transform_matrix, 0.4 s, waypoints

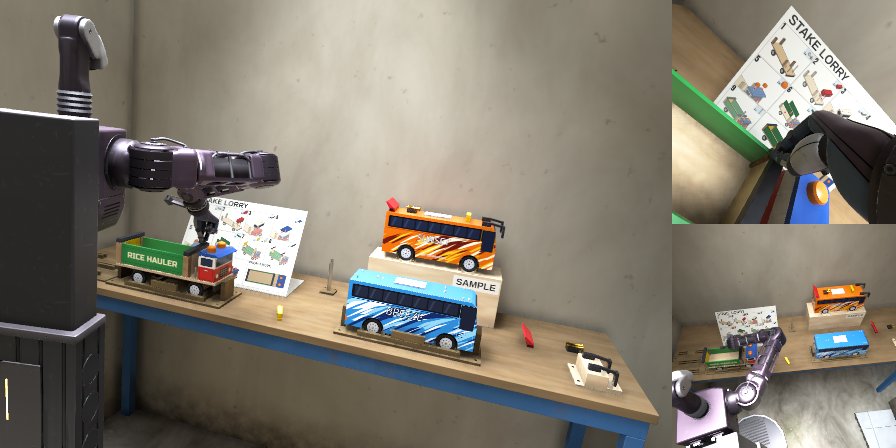R 520 -134 946, 0 0 -100, 98 -21 0, 0, tips 13 40 102, 19 41 105, 5 40 104, -8 36 48, -18 35 44. Base. Camera -962 -614 1358, 98 4 -20, 7 -99 11
matrix: 0.213 0.977 -0.001 0.520 0.977 -0.213 0.000 -0.134 0.000 -0.001 -1.000 0.946; gripper: 0.000; thumb: 0.013 0.040 0.102; index: 0.019 0.041 0.105; middle: 0.005 0.040 0.104; ring: -0.008 0.036 0.048; little: -0.018 0.035 0.044
base: 0.000 0.000 0.000

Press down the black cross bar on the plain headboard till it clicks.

matrix: 0.214 0.977 -0.001 0.522 0.977 -0.214 0.000 -0.140 0.000 -0.001 -1.000 0.944; thumb: 0.016 0.058 0.093; index: 0.017 0.030 0.100; middle: 0.004 0.031 0.099; ring: -0.008 0.036 0.047; little: -0.018 0.035 0.043
